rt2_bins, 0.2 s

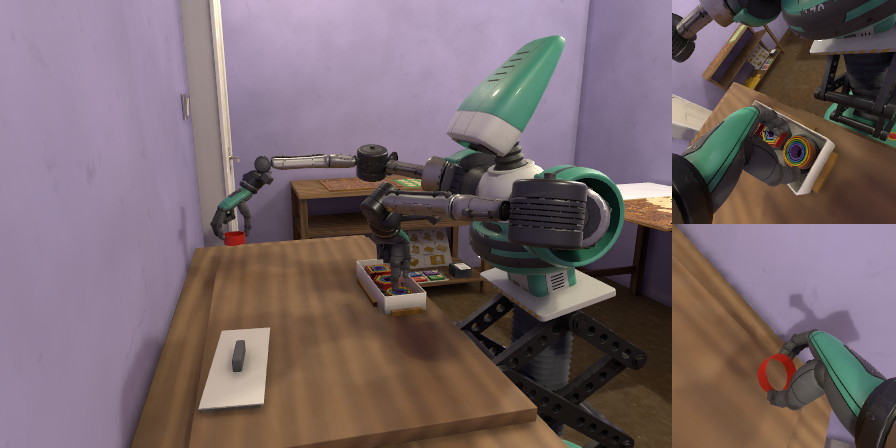R 734 -394 923, 1 0 -100, 97 26 1, 57, tips 15 11 124, 24 82 125, 6 83 125, -10 42 56, -22 41 51. L 368 43 908, -1 -1 -100, 49 87 -2, 58, tips 14 -10 124, 24 -83 126, 6 -83 125, -10 -41 60, -22 -40 53. Base. Camera 681 980 1282, -18 -95 -24, -98 19 -3

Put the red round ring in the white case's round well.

0 128 128 128 128 128 128 144 128 128 128 128 128 128 128 128 128 128 128 128 128 128 128 128 128 134 128 128 128 103 128 128 128 128 128 128 128 128 128 128 128 127 127 128 128 128 128 128
